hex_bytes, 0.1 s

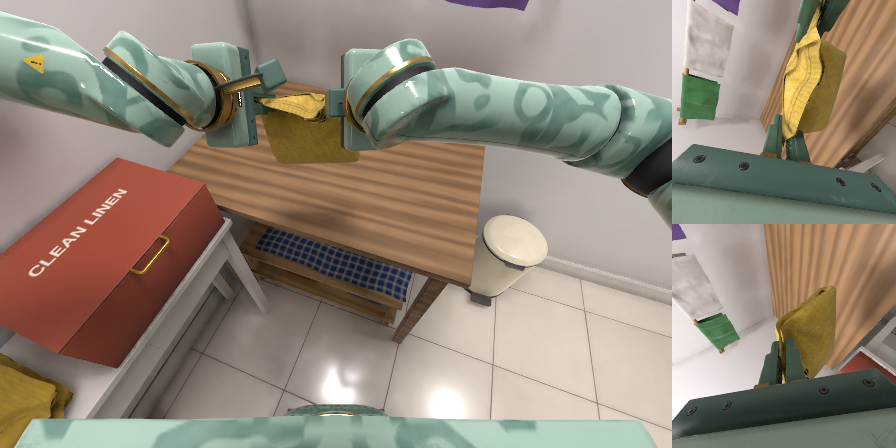R 13 254 410, -21 53 82, 0 84 -54, 7. L -107 245 405, 29 52 81, 0 84 -54, 7. Base. Head 0 54. Camera 634, 0 81 58, 100 0 0

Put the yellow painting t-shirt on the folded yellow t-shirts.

800800800800800800F65800800800800800800F4480080484D800800
